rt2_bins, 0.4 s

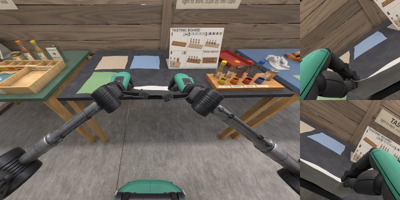R 518 -102 137, 50 19 -85, 86 0 51, 0, tips 14 45 125, 23 49 125, 7 50 127, -10 43 56, -22 42 51. L 531 97 136, 51 -4 -86, -86 -1 -51, 0, tips 16 -42 125, 25 -48 125, 7 -47 126, -10 -43 56, -22 -42 51. Base. Head 0 38. Camera 152 0 449, 68 0 -73, 0 -100 0

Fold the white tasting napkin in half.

0 162 128 124 128 153 128 255 128 128 128 128 128 128 128 128 128 128 128 128 128 128 128 156 128 124 128 152 128 255 128 128 128 128 128 128 128 128 128 128 128 128 128 128 128 128 128 128 128 128
